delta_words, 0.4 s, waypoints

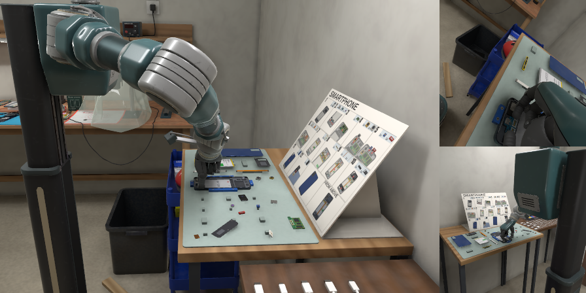R -45 450 930, -5 100 0, -5 -1 100, 10, tips 18 29 107, 18 64 108, 6 44 64, -10 42 58, -21 41 52. Base. Camera 1306, 1 33 94, 100 -2 0

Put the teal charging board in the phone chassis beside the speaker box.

R down 1 away 1 tipaway 0 close 3t500501500i501498499m500500500r500500500l500500500 B500500500
